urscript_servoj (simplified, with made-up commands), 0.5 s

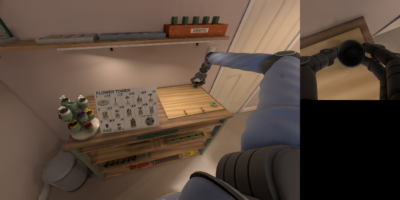R joints 109 69 -126 65 -54 -2 -145, 828 -941 58, 36 -26 -90, -60 -80 0, 42, tips 0 -32 176, 15 33 178, -15 30 177. Torso joints 601. Base. Head -25 39. Camera 133 -46 647, 70 -32 -64, -42 -91 0
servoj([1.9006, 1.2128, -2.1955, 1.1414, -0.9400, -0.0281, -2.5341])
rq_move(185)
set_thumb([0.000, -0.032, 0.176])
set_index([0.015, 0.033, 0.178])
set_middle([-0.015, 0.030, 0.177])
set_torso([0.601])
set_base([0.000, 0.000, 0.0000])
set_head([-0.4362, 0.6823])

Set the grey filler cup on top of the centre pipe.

servoj([1.9250, 1.2430, -2.1872, 1.1849, -0.9329, -0.0676, -2.5340])
rq_move(210)
set_thumb([0.000, -0.021, 0.173])
set_index([0.015, 0.022, 0.176])
set_middle([-0.015, 0.024, 0.176])
set_head([-0.4338, 0.6821])
